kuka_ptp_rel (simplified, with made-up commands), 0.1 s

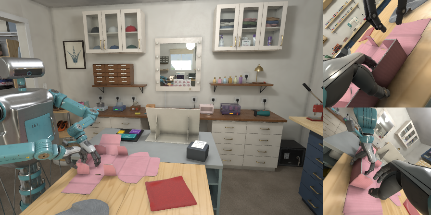R joints 63 62 -72 106 106 -34 -42, 471 -173 90, 13 29 -95, 40 86 32, 29, tips 15 25 124, 22 69 126, 4 69 126. L joints 66 13 -88 100 25 -79 75, 458 -39 17, 2 0 -100, -97 26 -2, 75, tips 15 -2 125, 21 -92 125, 4 -92 125. Torso joints 347. Base. Camera 1005 -979 585, -12 97 -22, 99 12 -1

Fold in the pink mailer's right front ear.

R: PTP_REL {A1 0.52, A2 -0.65, A3 0.40, A4 -1.41, A5 1.46, A6 -0.71, A7 3.00}
R: GRIP(60.3)
R: SET_thumb({thumb_x 0.0, thumb_y -5.5, thumb_z 0.1})
R: SET_index({index_x 0.0, index_y 5.4, index_z 0.1})
R: SET_middle({middle_x 0.0, middle_y 4.7, middle_z 0.6})
L: GRIP(81.8)
L: SET_thumb({thumb_x -0.9, thumb_y 1.0, thumb_z 0.0})
